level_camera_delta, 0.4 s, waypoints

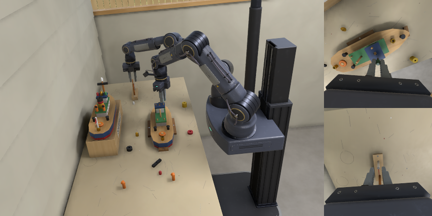R -262 810 1767, -1 100 -1, 100 1 5, 22. L -57 762 1379, 0 100 0, 46 0 89, 13. Base. Camera 914, -4 51 86, 100 8 0

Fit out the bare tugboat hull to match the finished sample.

R501533500501500499500 L501510498501500501488 B500500500
